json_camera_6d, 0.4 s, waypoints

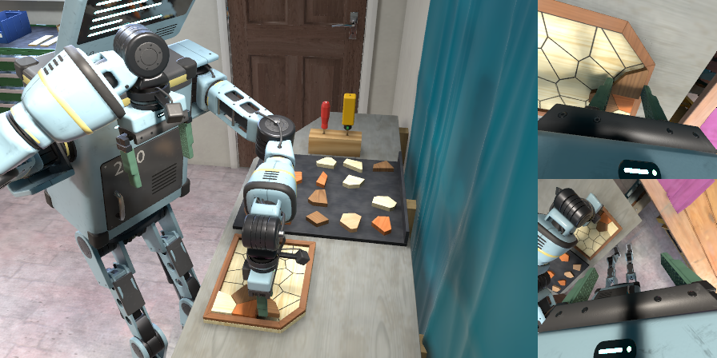R -191 -25 825, 3 83 55, -63 45 -63, 110. L -7 281 1060, 3 83 56, -19 56 -81, 50. Base. Camera 877, -3 -83 -55
{"right": {"position": [-0.191, -0.025, 0.825], "rotation": [0.775, 0.331, -0.539, -0.631, 0.445, -0.635], "gripper": 0.110}, "left": {"position": [-0.007, 0.281, 1.060], "rotation": [0.981, 0.078, -0.176, -0.190, 0.556, -0.809], "gripper": 0.050}, "base": [0.000, 0.000, 0.000]}

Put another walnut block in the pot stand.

{"right": {"position": [-0.190, -0.025, 0.826], "rotation": [0.775, 0.331, -0.538, -0.631, 0.445, -0.635], "gripper": 0.110}, "left": {"position": [-0.009, 0.289, 1.067], "rotation": [0.983, 0.079, -0.166, -0.181, 0.561, -0.808], "gripper": 0.044}, "base": [-0.001, 0.000, 0.000]}
